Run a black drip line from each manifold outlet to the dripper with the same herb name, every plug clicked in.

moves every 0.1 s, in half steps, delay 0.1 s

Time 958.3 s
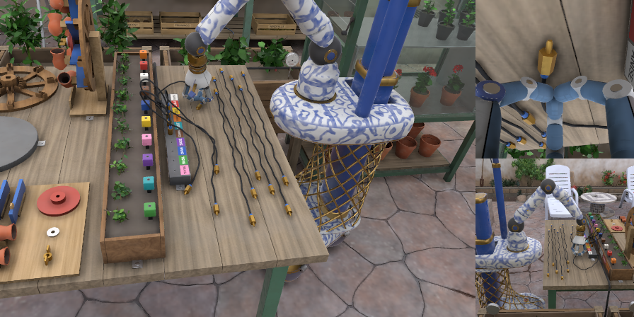C539 R484697575505596527422487561000t500490631i508503630m496502630e536578570

R495504506i498500503
R500500500t500504501i496499502m501499502
R500500500t500507499i494498499m504497500
Rt500507498i493497498
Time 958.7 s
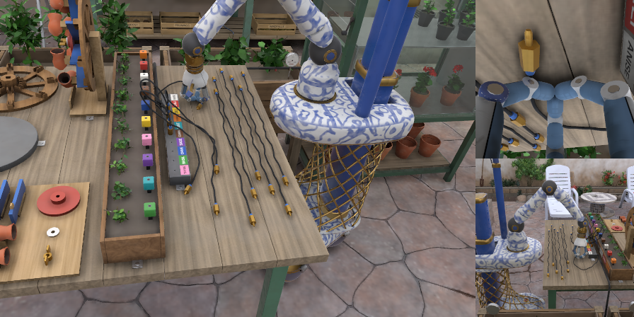C539 R482699577505596527421487560000t500491634i508504634m495503633e534580570

Rt500508498i493496498
R502498499497504500500t500500497i499500497m498500498
R503492498487518500500t500494496i504503496m494503497
R505486496474532499500t500488498i509505497m489505498
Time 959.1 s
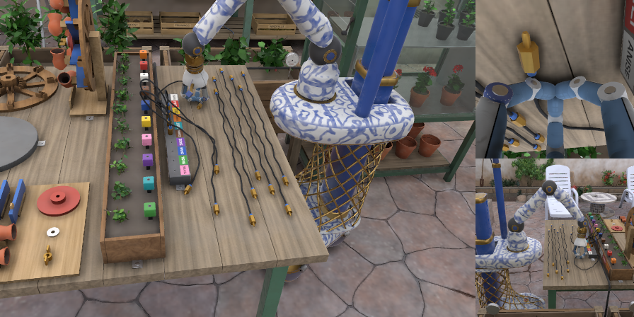C539 R482698577505596526422487561000t500493636i507504636m495504635e534580571

R506482495466544498500t500488499i510506499m489506500
R510482493460550497500m492505500
R510484493457554500500t500497499
R511488494456554498500m498501500
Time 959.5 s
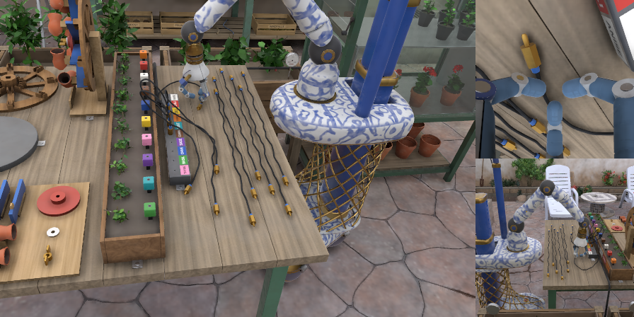C539 R484695575511599501444505583023t500480633i517509633m484509633e536577581

R512492493458554497500
R512496493459554498500
R512500493457554500500
R512502493459552498500
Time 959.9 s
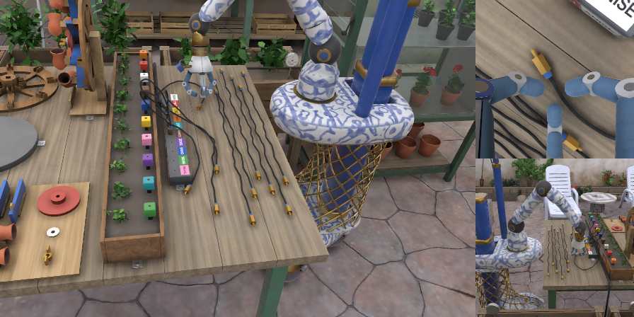C539 R486693572505594467481534592026t500479633i518510633m482510633e539576593

R511504494463544498500
R508504494472534499500
R503502498484518499500
R502500499496506501500
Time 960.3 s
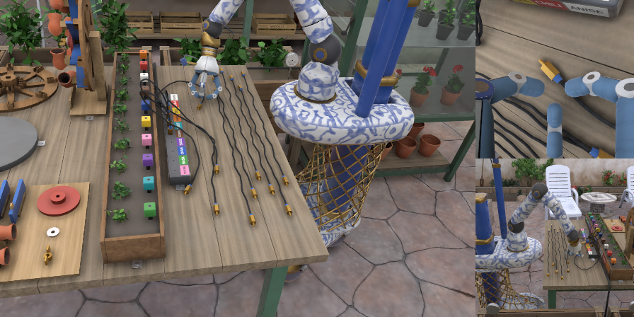C539 R488693570492582443512557581026t500479633i518510633m482510633e542577605

hold
hold
R495510486500502500500
R490520473
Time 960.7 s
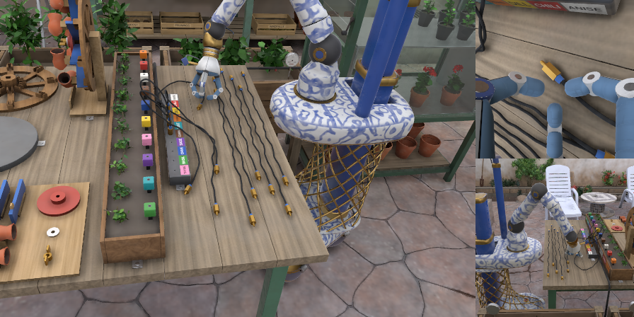C539 R488693570490581442514559580026t500479633i518510633m482510633e542577606

R491524474499502498500
R495522484
R497514492500502500500
hold
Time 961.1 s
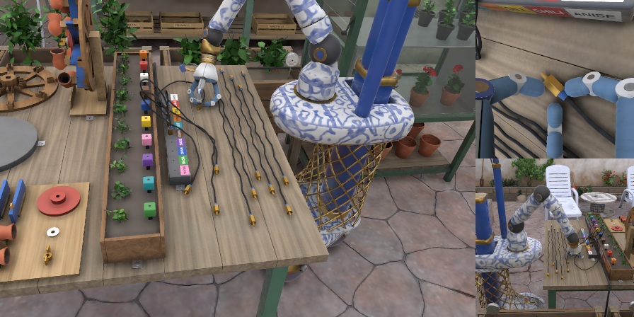C539 R486698565490581442515559579026t500479633i518510633m482510633e538580606

hold
R502502499t500503500i498500500m502499500
R502500499t500506500i496498500m504498500
Rm504498500
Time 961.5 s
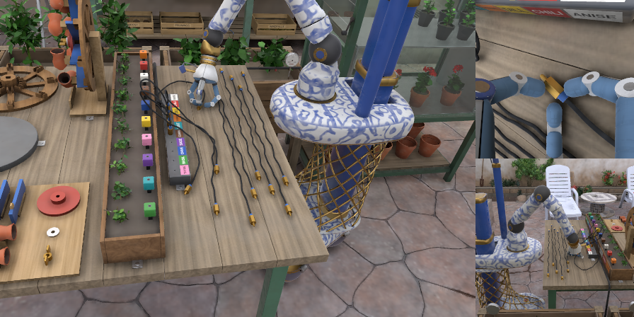C539 R486698565489581442516559579023t500481633i517509632m483509632e538580606

Rt500504500i496498500m505498500
R500502500t500504500i496498500m504498500
Rt500504500i496498500m504498500
Rt500501499i498499499m502499499
Rt500503497i495498496m505497496
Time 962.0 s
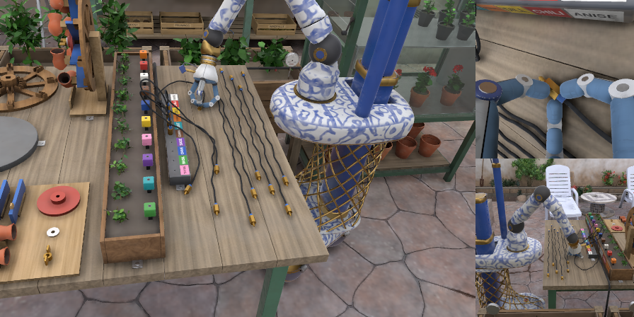C539 R486698565489581442516559579014t500486633i513507633m487507633e538580606

R499496498
R499486498t500502499m504498497
R500478500m504499497
R501472502503500500500i495498497m505499497
